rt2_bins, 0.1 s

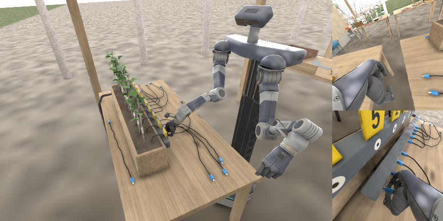R 605 -3 45, 32 27 -91, 10 -96 -25, 1, tips 16 37 105, 18 61 108, 6 45 62, -10 43 56, -22 42 51. L 421 543 221, 11 -28 -95, -94 -34 -1, 16, tips 17 -25 107, 17 -68 107, 7 -44 74, -10 -40 66, -21 -39 59. Base. Camera 943 849 854, -30 -78 -55, -92 39 -5

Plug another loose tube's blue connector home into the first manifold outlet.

0 126 128 128 128 128 128 255 127 120 132 126 137 133 128 128 128 128 128 128 128 128 128 129 128 128 128 128 128 213 128 128 128 128 128 128 128 128 128 128 128 128 128 128 128 128 128 128
